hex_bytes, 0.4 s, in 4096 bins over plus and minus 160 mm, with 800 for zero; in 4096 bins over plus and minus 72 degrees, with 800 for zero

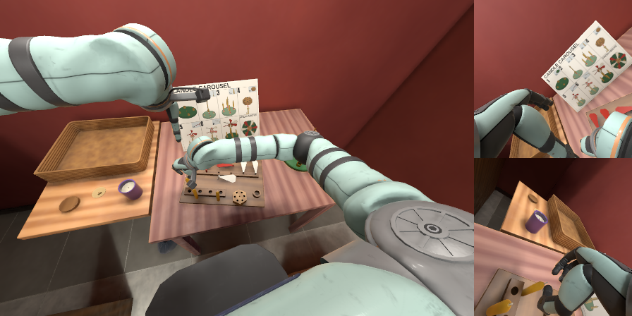R -166 511 298, 0 100 0, -91 0 42, 12, tips 14 22 91, 15 57 92, 6 37 62. L -143 271 307, 0 100 0, 35 0 -94, 81, tips 13 10 103, 18 -89 104, 3 -90 105. Camera 606, 3 80 60, 100 -4 0

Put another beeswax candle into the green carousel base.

80D8108048047FE7FBDAA800800800800800800800800800800800800800800800000800800800800800800800800800
